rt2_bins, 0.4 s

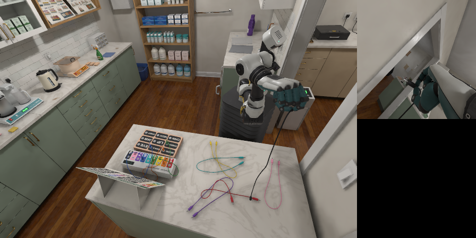R 373 -636 1530, 63 -31 -71, 69 -18 70, 0, tips 17 37 106, 19 53 108, 7 45 63, -10 43 56, -22 42 51. Base. Camera 432 -1135 1898, -57 46 -68, 69 72 -9

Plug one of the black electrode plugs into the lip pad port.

0 92 147 180 101 97 138 255 128 128 128 128 128 128 128 128 128 128 128 128 128 128 128 128 128 128
